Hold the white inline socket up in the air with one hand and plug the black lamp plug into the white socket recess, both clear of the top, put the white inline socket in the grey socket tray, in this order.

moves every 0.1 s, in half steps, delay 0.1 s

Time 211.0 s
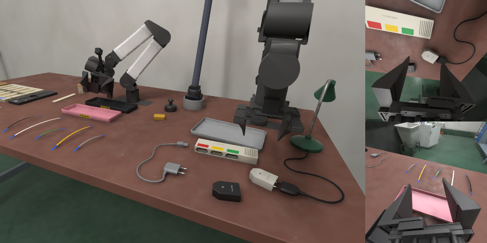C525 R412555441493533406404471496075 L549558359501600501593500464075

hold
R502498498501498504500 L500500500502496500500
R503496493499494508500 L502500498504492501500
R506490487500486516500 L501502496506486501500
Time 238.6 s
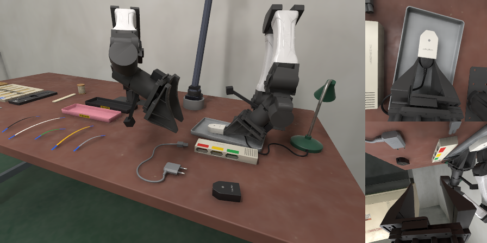C525 R501557367585549481519506598066 L540579409450583526546500589034

hold
hold
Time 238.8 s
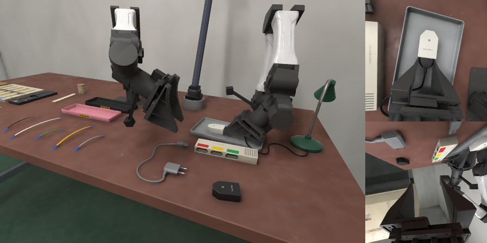C525 R501557367585549481519506598066 L539579409450582526546500589034

L503508504500500498526
hold
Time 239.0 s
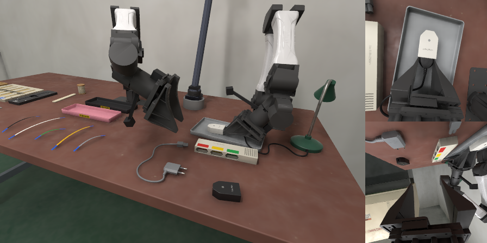C525 R501557367585549481519506598066 L539579409449582526546500589034

hold
hold
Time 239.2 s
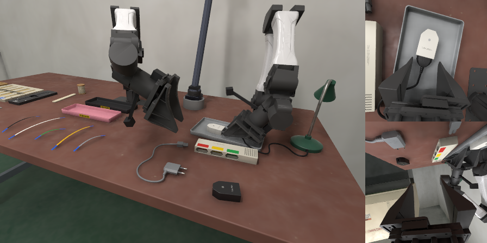C525 R501557367585549481519506598066 L539580410449582526546499589060

L504496497
L507482495
L513454490498502498500
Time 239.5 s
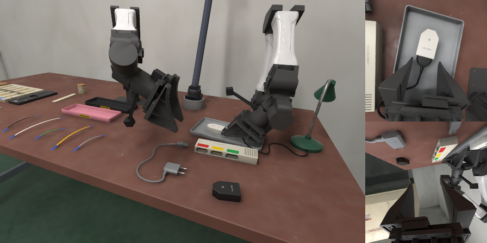C525 R501557367585549481519506598066 L540580410450582527545499589060

L518424485
L524400484496500501500
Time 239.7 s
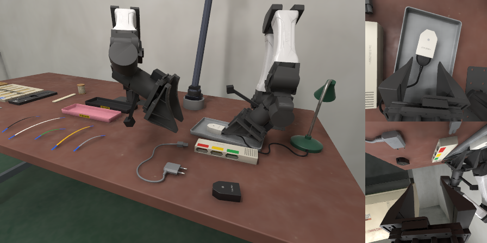C525 R501557367585549481519506598066 L540577410450582527546499589060

L527388488
L523396493
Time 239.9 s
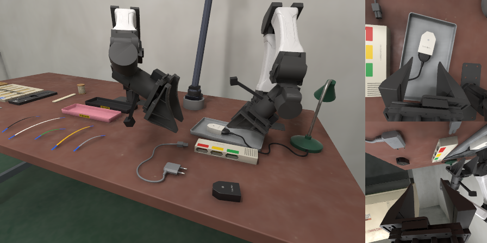C525 R501557367585549481519506598066 L542569408450583526546500589060

L518418495
L512446496
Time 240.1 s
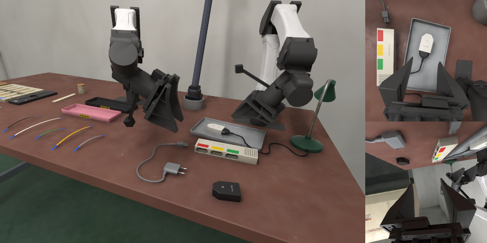C525 R501557367585549481519506598066 L545558407450583525546501589060

L508472499
hold
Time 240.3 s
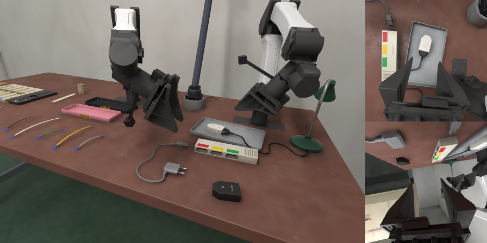C525 R501557367585549481519506598066 L545554407450583526546500589060

hold
L502496498
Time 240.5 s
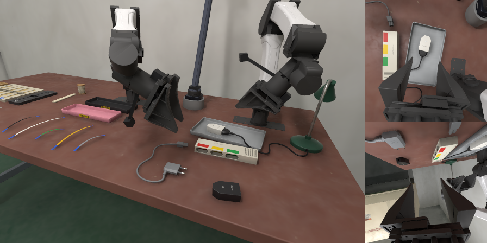C525 R501557367585549481519506598066 L546553407450582526546500589060

hold
hold
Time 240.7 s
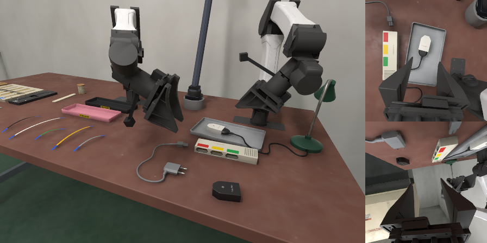C525 R501557367585549480519506598066 L546553407450582526546500589060

hold
hold
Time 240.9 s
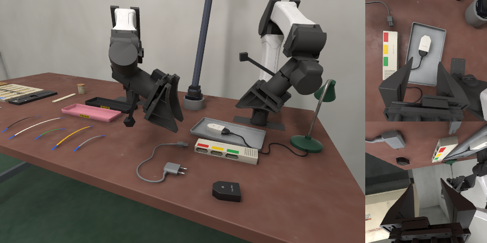C525 R501557367585549480519506598066 L546553407450582526546500589060

hold
hold
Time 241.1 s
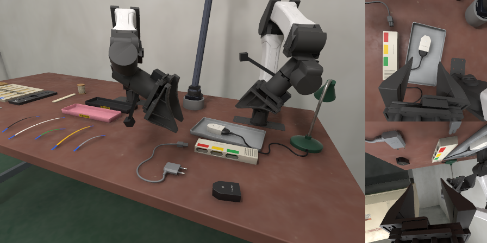C525 R501557367585549480519506598066 L546553407450582526546500589060

hold
hold
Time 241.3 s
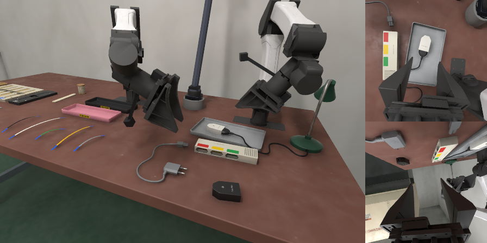C525 R501557367585549480519506598066 L546553407450582526546500589060

hold
hold
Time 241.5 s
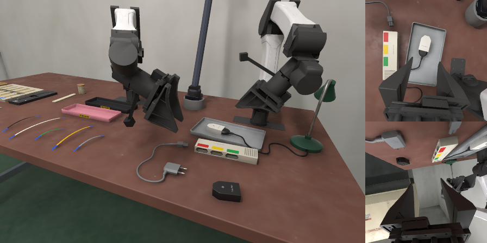C525 R501557367585549480519506598066 L546553407450582526546500589060

done
